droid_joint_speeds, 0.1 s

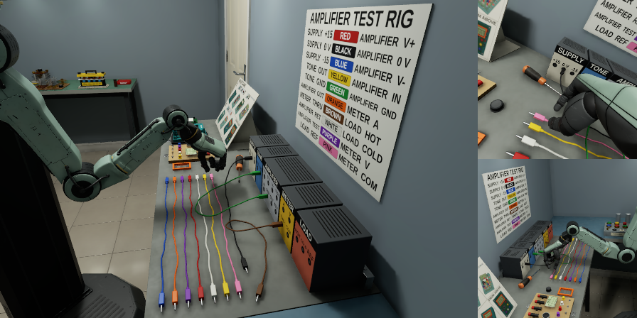R joints -54 13 113 0 -89 20, 383 467 62, -15 15 -98, 79 62 -3, 7, tips 20 37 149, 21 75 150, 8 52 89, -14 49 80. Torso joints 571. Base. Camera 944 -334 576, -44 78 -44, 87 49 1

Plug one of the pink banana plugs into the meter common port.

[-0.19, -0.05, -0.24, -0.11, 0.28, 0.15, 0.95, -0.001, 0.024, -0.002, 0.003, -0.014, 0.000, 0.000, 0.000, 0.000, 0.000, 0.000, 0.000, -0.001, 0.000, 0.000, 0.00]
